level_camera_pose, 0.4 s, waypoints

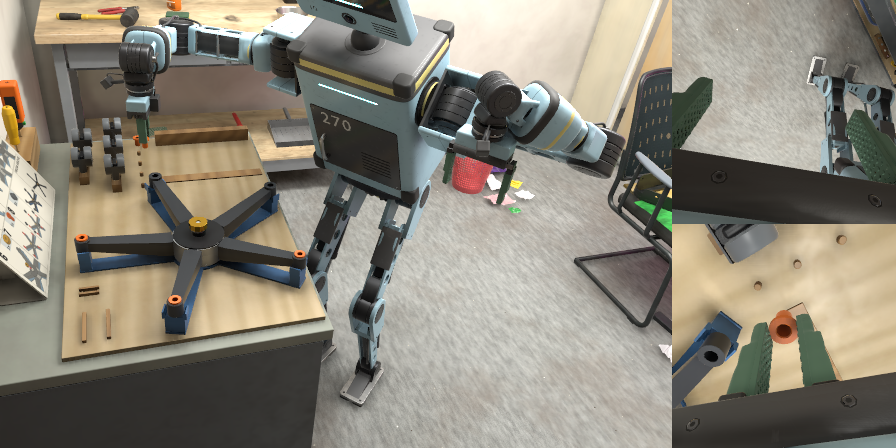R -423 781 1418, 0 100 0, -5 0 100, 22. L 349 654 1085, 0 100 0, -85 0 53, 110. Base. Camera 930, 5 58 81, 100 -9 0
R394695605500600500495500600022 L587664521500600500415500553110 B500500500

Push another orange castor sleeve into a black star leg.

R404691584500600500495500600000
